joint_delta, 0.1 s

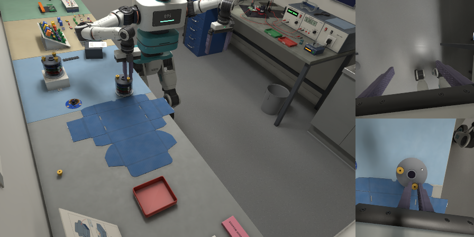R joints 80 70 -64 105 -89 107 38, 421 -379 121, 0 0 -100, 6 100 0, 18. L joints 122 29 -103 82 -63 97 -129, 490 156 235, 0 0 -100, 0 -100 0, 128. Torso joints 298. Base. Camera 1540 -822 948, -59 44 -68, 50 86 11

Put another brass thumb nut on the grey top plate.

R493500505499497498773482 L500499500498500500499500 B500500500
